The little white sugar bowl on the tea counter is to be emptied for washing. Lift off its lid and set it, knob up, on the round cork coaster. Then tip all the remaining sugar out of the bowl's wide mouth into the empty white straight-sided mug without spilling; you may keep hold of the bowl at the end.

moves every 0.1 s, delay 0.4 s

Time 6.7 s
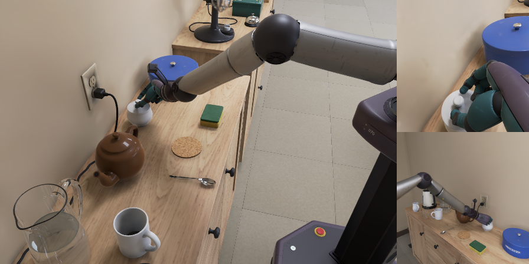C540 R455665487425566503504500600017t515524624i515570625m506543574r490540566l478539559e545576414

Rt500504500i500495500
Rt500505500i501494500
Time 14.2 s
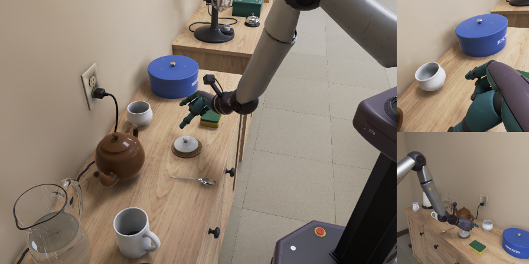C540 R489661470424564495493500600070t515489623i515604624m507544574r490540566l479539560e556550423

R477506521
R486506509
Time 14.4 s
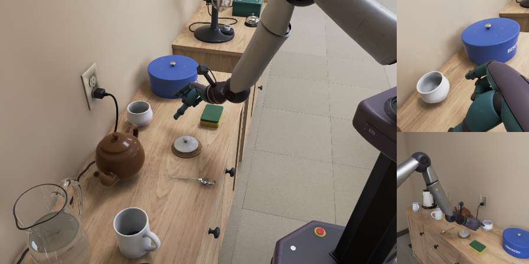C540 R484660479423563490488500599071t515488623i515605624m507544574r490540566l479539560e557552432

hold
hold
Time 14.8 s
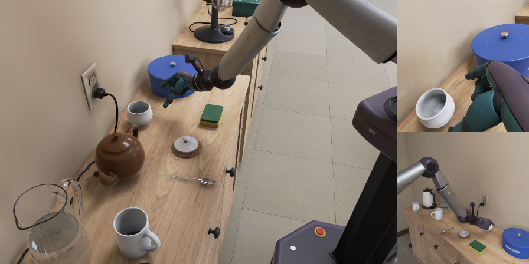C540 R474661490424563485482500598071t515488623i515605624m507544574r490540566l479539560e558558441

hold
Ri501501500m499500504r500500501
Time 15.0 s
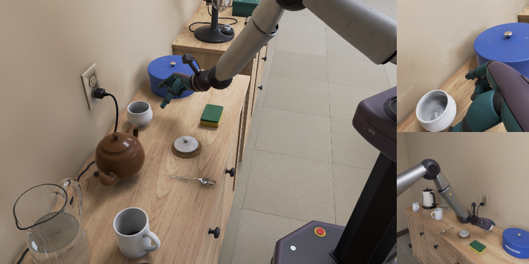C540 R473662491424563485481500598071t515488623i515605624m507544574r490540566l479539560e557558441

Ri503501500m498505523r500498512l500499504
Ri505501500m498528544r498508537l500501526
Ri505501500m499551544r496545553l497524546
Rt500499500m500551528r497561542l493554541
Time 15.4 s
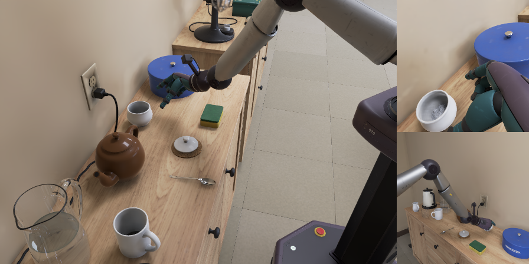C540 R473662491424563485481500598071t515488623i515605624m507544574r490540566l479539560e557559441

Rm499531508r498552517l493560517
Rm499518500r501527501l496539498
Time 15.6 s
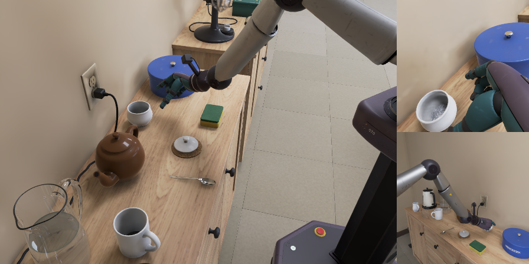C540 R473662491424563485481500598072t515488623i517606624m504544589r490538574l479538562e557559441

Rr501513498l499518494
R500499499l500508496
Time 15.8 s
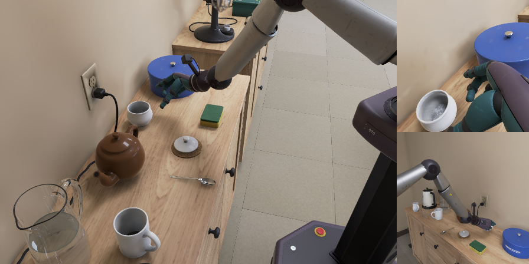C540 R473662491424563485481500598089t515488623i520604625m505579623r487562616l478548599e557559441

R495503498
R488509497m500501500
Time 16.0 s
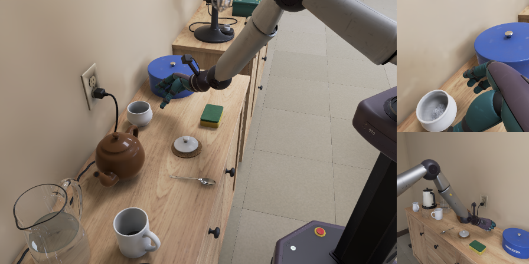C540 R473662491424563485481500598096t515488623i521604625m505597626r487597623l472592608e557559441

R478518494
R470524493
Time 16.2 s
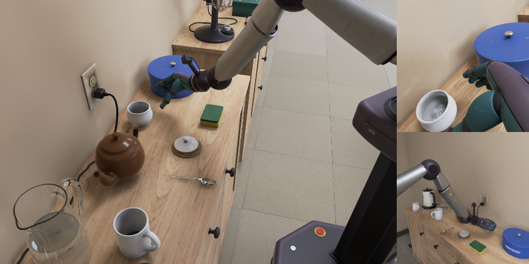C540 R473662491424563485481500598096t515488623i521604625m504605625r487605622l472602604e557559441

R466528492501500500500
R465528492
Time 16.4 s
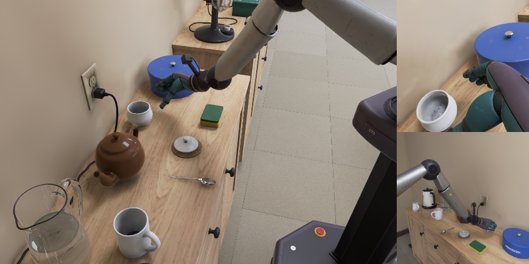C540 R472662491424563485481500598096t515487623i521604625m504606625r488606622l473602603e557560440

R470525493
R474521494e487537484
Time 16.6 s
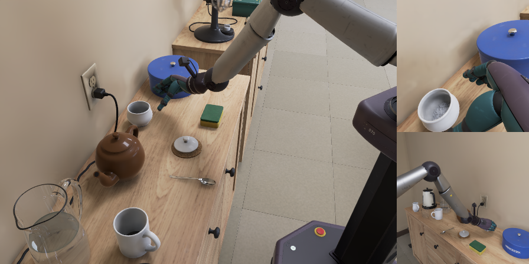C540 R469665490424563485481500598096t515487623i521604625m504606625r488607622l473602603e554565439

R481516496
R485511496
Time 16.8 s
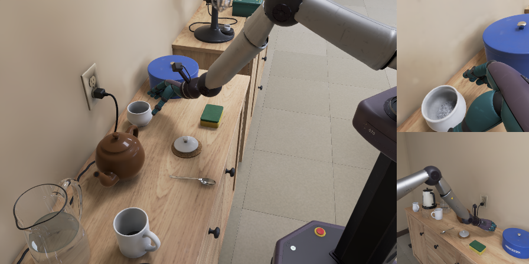C540 R463670489424563485481500598096t515487623i521604625m504606625r488607622l473602603e551571437

R492506497
R496503498
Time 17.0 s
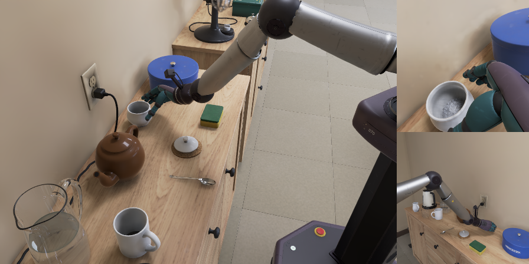C540 R458674488424563485481500598096t515487623i521604625m504606625r488607622l473602603e549577435

hold
Rt500510501i500499500m500495500r500495500l500495502
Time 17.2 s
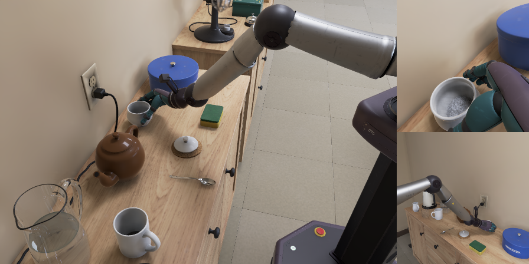C540 R455677487424563485481500598096t515487623i521604625m504606625r488607622l473602603e548581433

hold
Rm500495500l500495502
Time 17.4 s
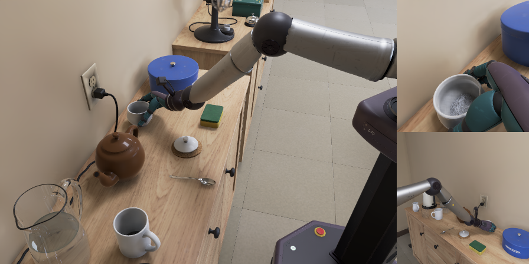C540 R453678487424563486481500598096t515487623i521604625m504606625r488607622l473602603e548583433

Rt500501500m500495500r500496500l499495502
Ri500503499m500495500r500496500l499494502
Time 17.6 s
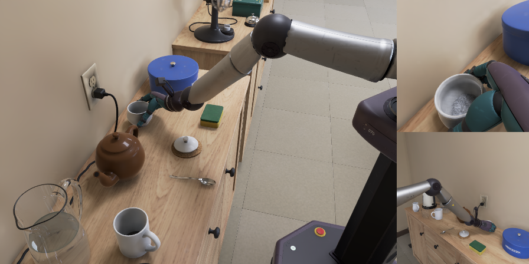C540 R453678487424563486481500598096t515488623i521605625m504606625r488606622l473602604e548583432

Rm500495500r500496500l499494501
Rm500495500r500496500
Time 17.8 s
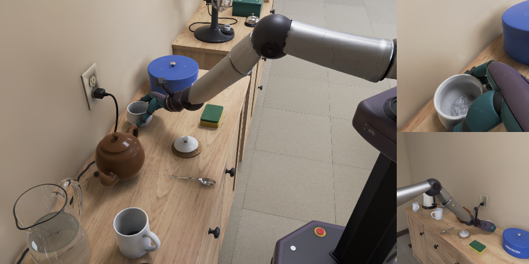C540 R453678487424563486481500598091t515495624i521601626m504602625r488602622l473595607e548583432

Rm500495500r500496500l499501499
Rm500495500r500496500
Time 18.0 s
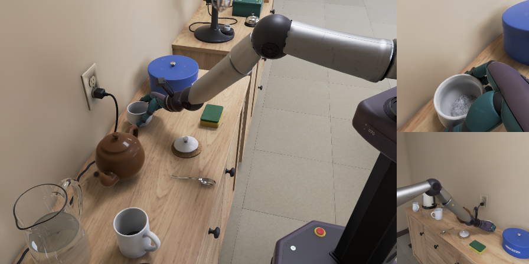C540 R453678487424563486481500598090t515495624i521601626m504599625r488600622l473590609e548583432

Rt500508501i500499500m500499500r500499500l499512496
Rt500520502i500493502m500497500
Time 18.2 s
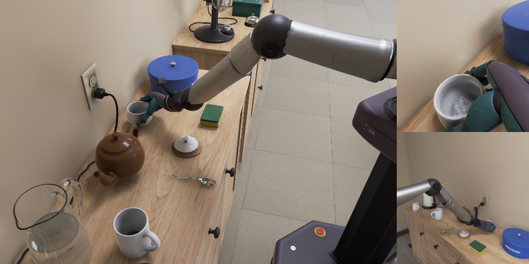C540 R453678487424563486481500598089t515495624i521602625m504596625r488597622l473584611e548583432

Rt501531501i500488503m500493500
Rt500533500i500488503m500491500
